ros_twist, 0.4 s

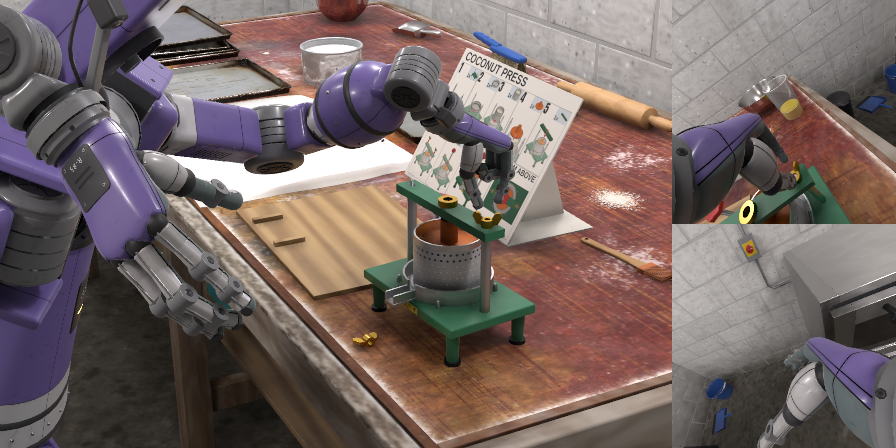R 302 -458 1324, 72 32 -61, 12 -93 -34, 96, tips 15 -12 123, 21 106 124, 4 106 125, -13 107 122. L 576 292 1057, 6 -2 -100, -89 -45 -4, 9, tips 15 -30 125, 15 -63 125, 6 -44 74, -10 -40 66. Base. Camera 411 -1225 1678, -4 92 -40, 100 3 -3

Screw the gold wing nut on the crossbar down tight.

right_twist: {linear: {x: 0.000, y: 0.000, z: 0.000}, angular: {x: 0.00, y: 0.00, z: 0.00}}
right_gripper: {position: 0.096}
right_thumb: {thumb_x: 0.000, thumb_y: 0.000, thumb_z: 0.000}
right_index: {index_x: 0.000, index_y: 0.000, index_z: 0.000}
right_middle: {middle_x: 0.000, middle_y: 0.000, middle_z: 0.000}
right_ring: {ring_x: 0.000, ring_y: 0.000, ring_z: 0.000}
left_twist: {linear: {x: -0.001, y: 0.004, z: -0.002}, angular: {x: 0.01, y: 0.11, z: 0.48}}
left_gripper: {position: 0.010}
left_thumb: {thumb_x: 0.000, thumb_y: 0.000, thumb_z: 0.000}
left_index: {index_x: 0.000, index_y: 0.000, index_z: 0.000}
left_middle: {middle_x: 0.000, middle_y: 0.000, middle_z: 0.000}
left_ring: {ring_x: 0.000, ring_y: 0.000, ring_z: 0.000}
cmd_vel: {linear: {x: 0.000, y: 0.000}, angular: {z: 0.000}}
